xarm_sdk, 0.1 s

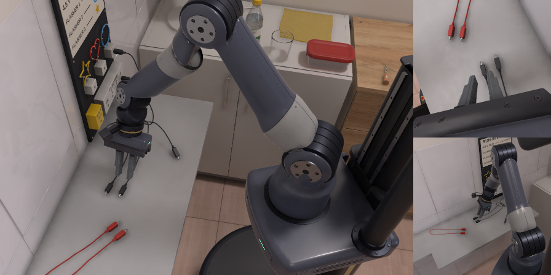R 463 -197 64, 24 35 -90, 83 -56 0, 22. Base. Camera 458 490 990, -20 -62 -76, -97 25 4
arm.set_servo_cartesian([462.8, -197.4, 64.0, 179.7, -25.2, 55.9])
arm.set_gripper_position(168)
base.move(0.0, 0.0, 0.0)

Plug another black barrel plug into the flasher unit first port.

arm.set_servo_cartesian([465.4, -194.8, 58.5, 179.6, -25.2, 55.8])
arm.set_gripper_position(173)
base.move(0.1, -0.1, 0.0)
